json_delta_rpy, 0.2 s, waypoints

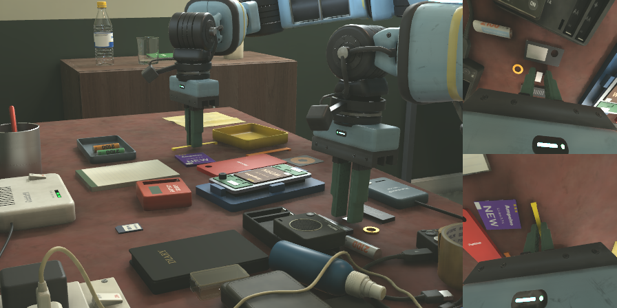R 573 -264 20, 0 0 -100, 17 -98 0, 7. L 514 180 17, 6 1 -100, 19 -98 0, 19. Camera 954 828 300, -37 -89 -26, -92 39 0

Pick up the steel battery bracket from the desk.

{"right": {"position": {"x": -0.1, "y": -0.1, "z": -6.5}, "rotation": {"roll": 0.0, "pitch": -0.1, "yaw": 0.0}, "grip": 0.00}, "left": {"position": {"x": 0.0, "y": 0.0, "z": -3.7}, "rotation": {"roll": 0.0, "pitch": -0.1, "yaw": 0.0}}}
